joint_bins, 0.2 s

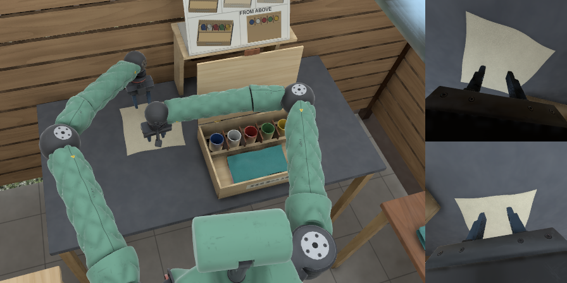R joints 93 27 -100 105 -101 79 78, 757 21 97, 20 1 -98, -4 100 0, 46. L joints 97 14 -112 62 -65 85 -135, 939 29 96, -22 -1 -98, 4 -100 0, 46. Torso joints 587. Base. Camera -148 207 1450, 50 -24 -83, -34 -94 7

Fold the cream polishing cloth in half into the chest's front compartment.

125 125 127 118 126 128 136 107 122 117 130 107 126 132 106 107 128 128 128 128
